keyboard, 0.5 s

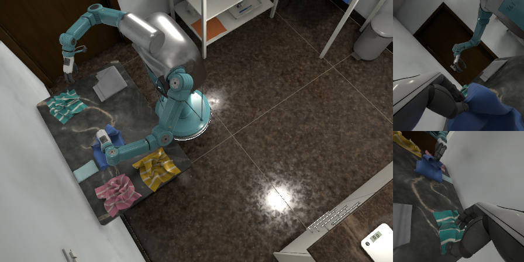R -781 1507 959, -8 100 -6, -24 -7 -97, 44, tips 15 17 124, 21 76 125, 4 77 125. L -564 1527 590, -31 85 43, 49 53 -69, 0, tips 17 -34 125, 22 -50 125, 8 -47 125. Base. Camera 2409, -3 93 37, 100 3 0

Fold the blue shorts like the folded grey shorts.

R> x1 L> d31 f20 s40 i5 j3
